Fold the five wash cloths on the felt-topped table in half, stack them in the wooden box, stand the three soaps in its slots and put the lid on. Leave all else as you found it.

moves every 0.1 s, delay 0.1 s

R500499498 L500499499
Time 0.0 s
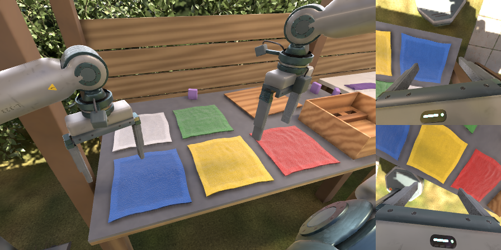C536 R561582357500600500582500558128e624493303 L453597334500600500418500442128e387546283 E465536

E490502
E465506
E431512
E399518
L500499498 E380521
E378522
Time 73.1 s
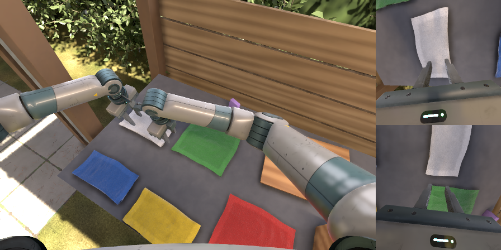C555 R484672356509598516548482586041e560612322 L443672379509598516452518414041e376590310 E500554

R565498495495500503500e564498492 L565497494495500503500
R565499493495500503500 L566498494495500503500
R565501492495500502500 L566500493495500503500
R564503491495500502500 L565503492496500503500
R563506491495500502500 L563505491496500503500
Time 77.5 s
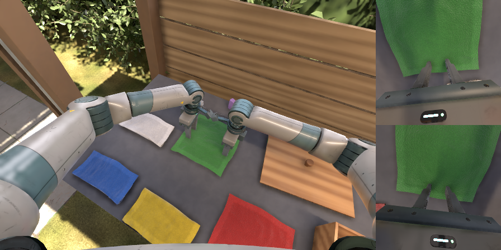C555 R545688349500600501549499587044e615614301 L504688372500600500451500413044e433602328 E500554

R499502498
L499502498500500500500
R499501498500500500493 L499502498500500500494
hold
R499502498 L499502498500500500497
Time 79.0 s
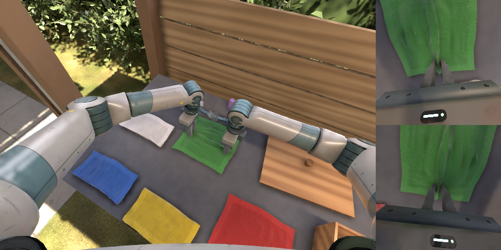C555 R544688348500600501549499587019e615614301 L504688371500600500451500413018e432602328 E500554

L498502497
R498502497
hold
R498502497499500500496 L498502497500500500495
hold
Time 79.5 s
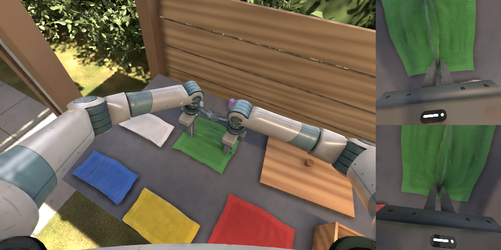C555 R544688348500600501549499587013e615615301 L504688371500600501451501413013e432602328 E500554

R499502498499500500497
L498503497
R499502498
L498502496
R498502497
R498502497500500500490
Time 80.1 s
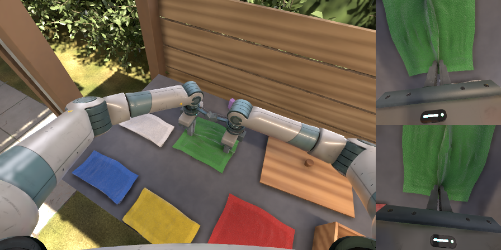C555 R544688348500600500549500587005e615615301 L504688371500600501451501413007e432602328 E500554

L498503497
hold
hold
hold
L498502497
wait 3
L498503497
hold
L498502497
hold
hold
L498503497
hold
hold
L498502497
hold
hold
L498503497
hold
hold
L498502497
hold
hold
L498503497
hold
hold
L498502497
hold
hold
L498503497
hold
hold
L498502497
hold
hold
L498503497
hold
hold
L498502497
hold
hold
L498503497
hold
hold
L498502497
hold
hold
L498503497
hold
hold
R499496498 L498497497
R499490498 L498491497
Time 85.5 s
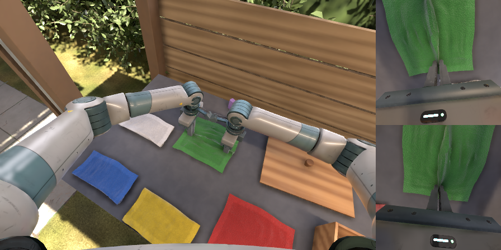C555 R544688348500600501549499587005e615615301 L504688371500600501451501413007e431602328 E500554

R499483498 L499484497
R499477498 L499477498499500500495
R499472499 L500472498
R499470498 L499470498
R499468499499500500500 L499468499
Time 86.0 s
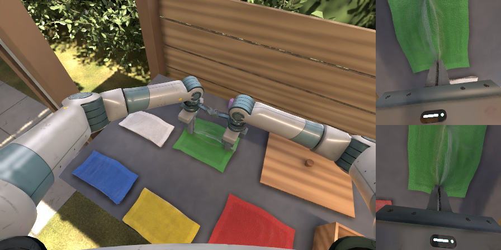C555 R544681347500600501549500587004e616613302 L504681370500600500451500413004e430599329 E500554

R499467499 L499467500
R499466499 L499467499
R499467498 L500467499499500500500
R499469499 L500469498
R499471499 L499471498
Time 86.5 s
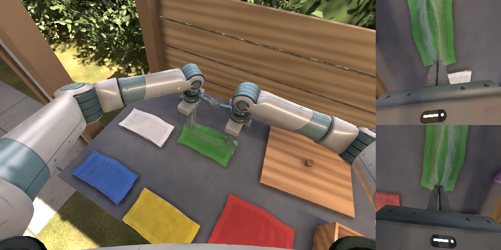C555 R544668347500600500549500587004e617608305 L504669370500600500451500413004e428593332 E500554

R500475499 L499475499
R499479499 L499479499
R499486499 L499486499
R499493498
R498500496 L498500496
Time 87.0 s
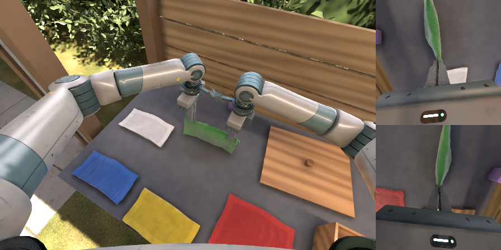C555 R544660347500600500549500587004e618604307 L504660370500600499451499413004e427589334 E500554

R496505493501500500500 L496505493501500500500
R494509489502500499500 L493510489502500499500
R492511486503500499500 L492511486503499498500
R490512483504500498500 L490512483504500497500
R489512481505500498500 L489512481505500497500
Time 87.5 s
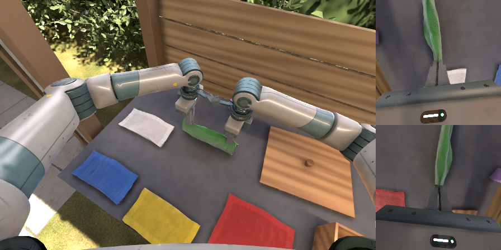C555 R542663344501600502549498587004e617606306 L502663367501600501451502413004e424590332 E500554

R488512480505500497500 L488513479505500497500
R487514478505500497500 L488514478505500497500
R487515478505500497500 L487515478505500497500
R487516477506500497500 L487516477505500497500
R487517477506500497500 L487516477506500497500
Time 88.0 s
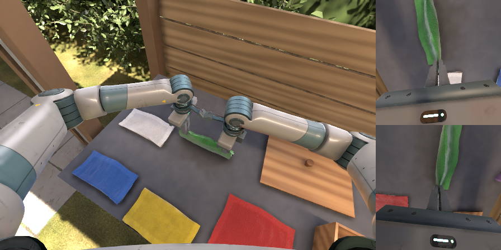C555 R538668336504600508549490587004e615611304 L497669359505600508451510413004e414595328 E500554

R487517477506500496500 L487518477505500497500
R487518478505500497500 L488519478505500497500
R488519479505500497500 L488519479505500497500
R490520481504500497500 L489519481505500497500
R491520483504500497500 L491519483504500497500
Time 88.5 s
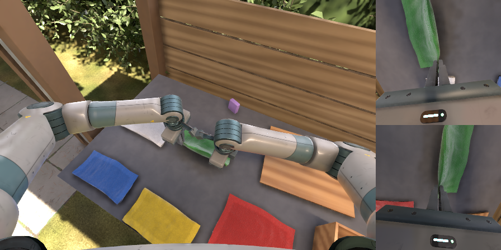C555 R533676328509598516549482586004e610618301 L493676351509598515452518414004e405601322 E500554

R493519486504500498500 L492519486504500498500
R493518488 L494519488503500498500
R495517490503500499500 L495517491
R496514492 L496515492502500499500
R498510494 L497510495
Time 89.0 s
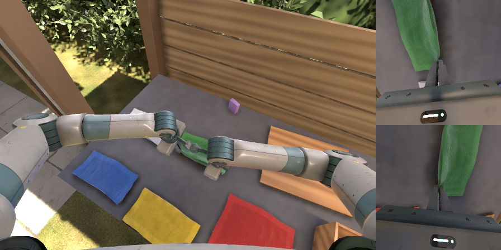C555 R530683323511597520548477585004e606624298 L490684346512597519452522415004e400606317 E500554

R499505497
hold
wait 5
L501500499
hold
hold
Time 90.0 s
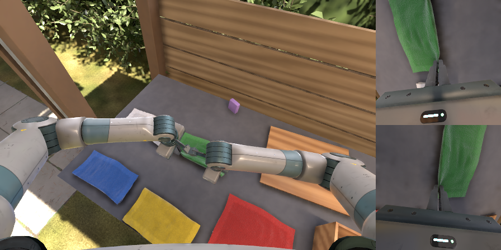C555 R530686322511597521548477584004e606625297 L490686345512597520452524415004e399608315 E500554

hold
hold
R498499496500500500516 L498499497500500500516
R496498494500500500530 L496499494500500500531
R495498491 L495498491
R495497490 L495498490
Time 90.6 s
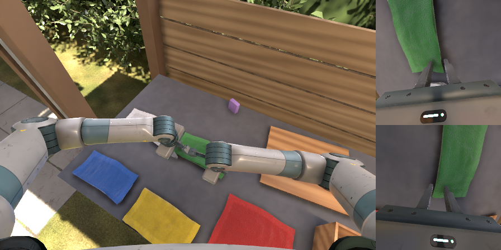C555 R529685321511597520548477585034e605626296 L489686344512597520452523415035e399608315 E500554

R496497492 L496497492
R497496495 L498496495
R499492498 L499491498
R500486499e499494508 L500485499
R500480499e499491511 L500480500
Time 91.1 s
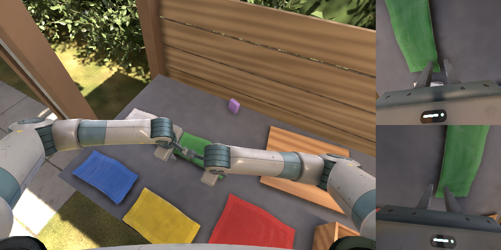C555 R528684319511597520548477584034e604627296 L488684342512597520452523415035e397608314 E500554

R500477499e499486516 L500477499
R500476499e500481521 L500476499
R500477499e500477524 L500477499
R501483500e500482518 L500483499
Re500489511
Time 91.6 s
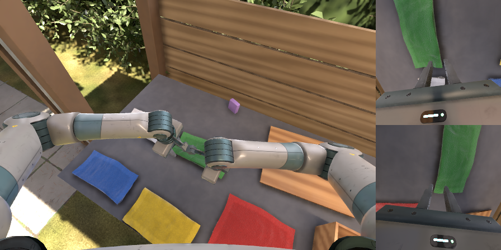C555 R528675319511597521548476584034e604621302 L488676342512597520452524415035e396604316 E500554

hold
hold
hold
hold
R498500506499496500500e501488510 L497499502499496500500
R496500514497493501503e503477518 L493500504497493501503
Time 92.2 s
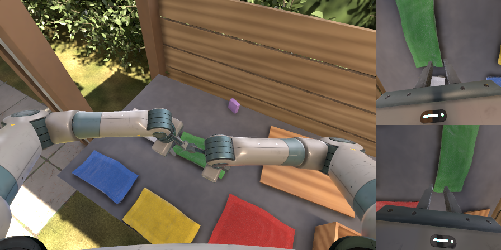C555 R528674319511597520548477585034e604618305 L488674342512597520452523415035e396603317 E500554

R494500524496489501500e504472522 L489500506495489501500
R493500530494486502503 L486501508494486502500
R492501535493483502500 L484500509493483502500
R491501538492482502500 L483500510493482502504
R491501540492481502500 L483500510492481502500
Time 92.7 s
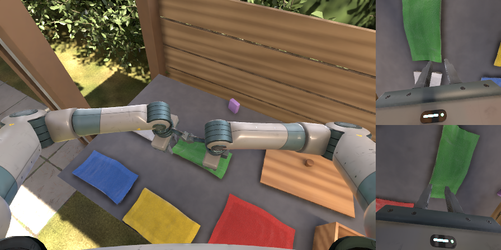C555 R526674330507599515533484593040e605610312 L483675345507599515467516407042e396603317 E500554

R490500540492481503504 L482500510492481503500
R491500538492481503500 L483500510492481503500
R491499536493483503500 L484500509492483503503
R493500531494485502500 L487499508493485502500
R494500526495488502500 L489499506495487501500
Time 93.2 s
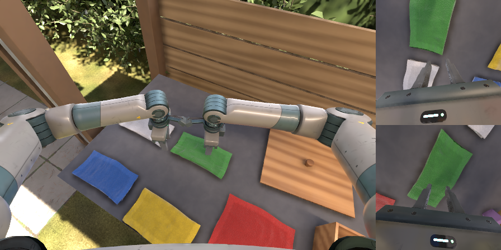C555 R522675345501600504509496600044e603602318 L477675349501600504491504400045e396602317 E500554

R496500517497492501500 L493499504497492501500
hold
R500499502500498500500
hold
R501499499 L500499499
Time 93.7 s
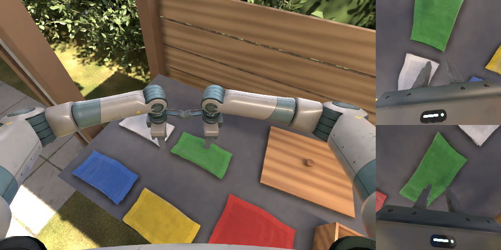C555 R521675351500600501499499600044e600600321 L474675351500600500500500400045e396602317 E500554

hold
B497500497
B490499490
B478498479
B465497467
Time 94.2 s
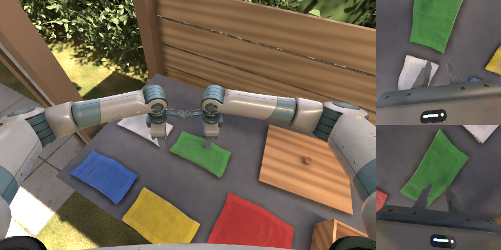C555 R521676350500600500499500600044e600600321 L474676350500600500500500400045e396602316 E500554

B454497457
B446497449
B439497442
B434497437
B431497434
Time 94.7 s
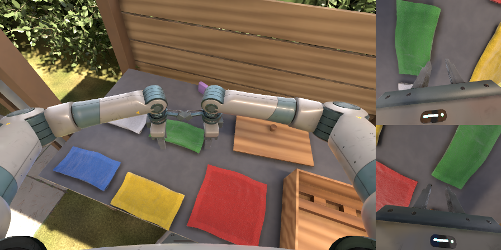C555 R521675350500600501499499600044e597600326 L474675350500600501500501400045e393602318 E500554

B431497433
B433497435
B438497439
B444497445
B451497453
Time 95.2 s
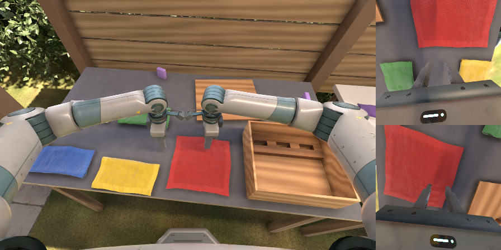C555 R521675351500600501499499600044e597600327 L474675351499600501500501400045e393602319 E500554

B461498463
B472498473
B485499484
hold
hold
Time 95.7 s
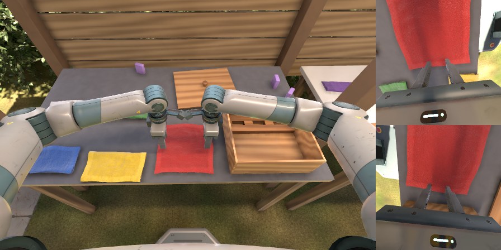C554 R521675352500600501499499600044e599600323 L474675352499600501500501400045e396602319 E500554

hold
hold
hold
hold
hold
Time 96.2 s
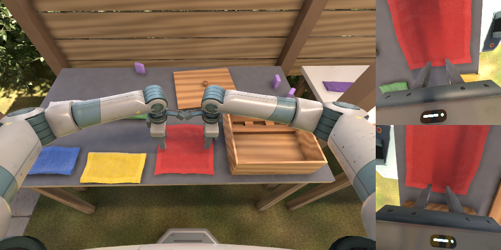C555 R521675351500600501499499600044e600600321 L474675351500600501500501400045e396602317 E500554

hold
hold
hold
hold
R500503498 L500503498
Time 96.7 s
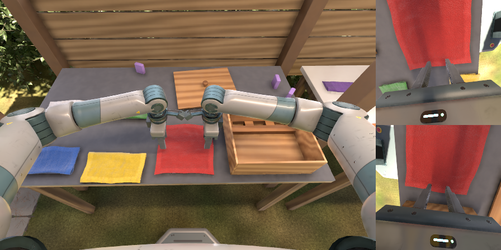C555 R521675351500600501499499600044e600600321 L474675351500600501500501400045e396602317 E500554

R500509498 L500509498
R500515498 L500516498
R500519498 L500519498
R500521498 L500521498500499500500
R501521499 L500521499
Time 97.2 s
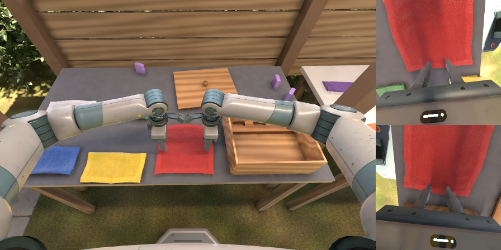C555 R521680350500600500499500600044e600602320 L474680350500600500500500400045e397604316 E500554

R501519499 L500520499
R500516499 L500516499
R500510499 L500511499
R500505499500500500500
L500501499500500500500
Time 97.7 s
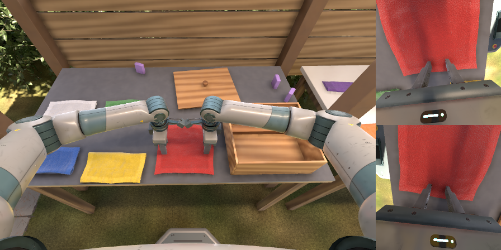C555 R521687350500600501499499600044e599605318 L474687350500600500501500400045e398607315 E500554

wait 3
R500500499 L500500499
R500501499 L500501499
L500502499
R500502499 L500503499
R500502499 L500503499
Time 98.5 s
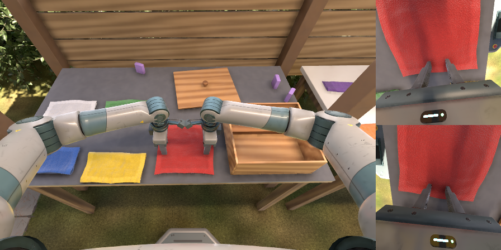C555 R521688350500600500499500600044e598606318 L474688350500600500501500400045e398607315 E500554

R500503499 L500504499
R500503499500500500494 L500504499500500500493
L500503499
R500502498 L500502498
hold
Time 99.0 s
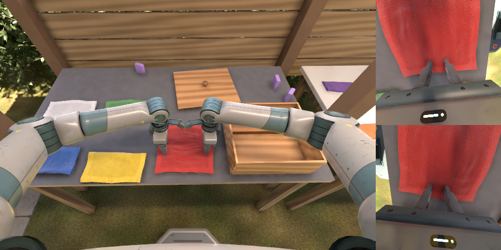C555 R521688351500600501499499600039e598606319 L474688351500600500501500400039e398608315 E500554

R500502498500500500494 L500502498500500500493
hold
R500502498500500500497
hold
R500502498499500500495 L500502498500500500493
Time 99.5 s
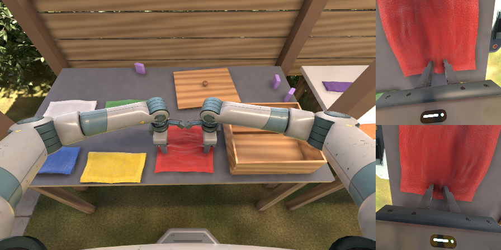C555 R521688351500600501499499600031e598606318 L474688351500600500501500400032e398608315 E500554

L500501497
R500502497 L500502497
hold
R500502497500500500493 L500502497500500500494
hold
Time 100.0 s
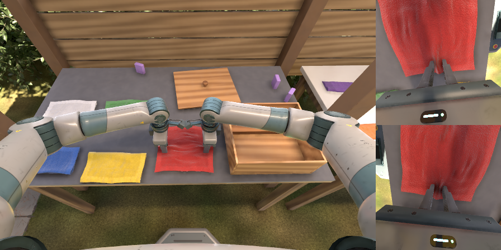C555 R521688350500600500499500600019e598606318 L474688350500600500501500400020e398608315 E500554

R500502497
hold
R500502497500500500493 L500502497499500500493
hold
R500502497
hold
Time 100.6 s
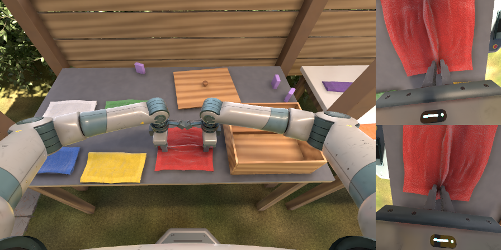C555 R521688350500600501499499600013e598606318 L474688350500600500501500400013e398608315 E500554

R500502497499500500496 L500502497500500500495
hold
R500502497499500500497
hold
L500502496
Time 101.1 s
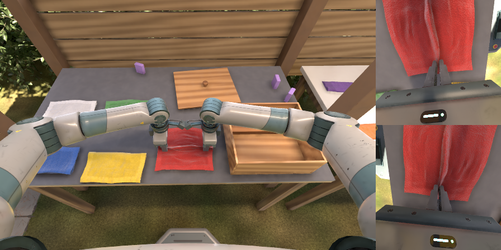C555 R521688350500600500499500600005e598606318 L474688350500600501501501400009e398608315 E500554

R500502496
hold
R500502496500500500490
hold
hold
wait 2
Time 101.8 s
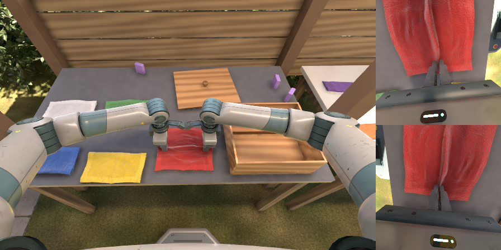C555 R521688350500600501499499600004e598606318 L474688350500600501501501400009e398608314 E500554

hold
R500503497
hold
R500502497
hold
hold
hold
hold
hold
hold
R500503497
hold
R500502497
hold
L500503497
hold
L500502496
hold
hold
R500503497
hold
R500502497
hold
hold
L500503497
L500502497
hold
hold
hold
R500503497
hold
R500502497
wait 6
R500503497
hold
R500502497 L500503497
hold
L500502497
hold
hold
hold
R500503497
hold
hold
R500495497 L500495497
R500488496 L500487497
R501479497 L501479497
R502472498 L501472498500500500495
